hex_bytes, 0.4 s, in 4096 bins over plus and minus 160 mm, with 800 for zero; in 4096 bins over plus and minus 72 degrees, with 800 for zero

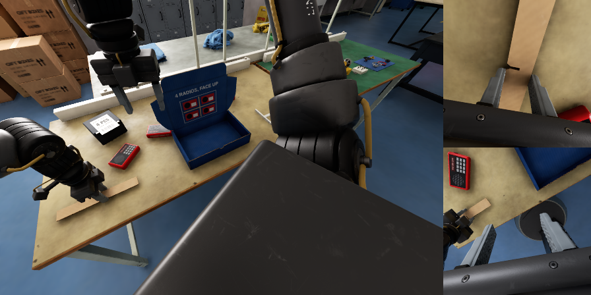R -190 246 331, -2 100 0, 98 2 20, 67. L -410 532 225, 0 100 0, -50 0 86, 35. Base. Head -52 51. Camera 553, 0 78 63, 100 0 0

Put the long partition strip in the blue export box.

53850596AA0785B8DB9717AF7944848857D475DB59800800800800800
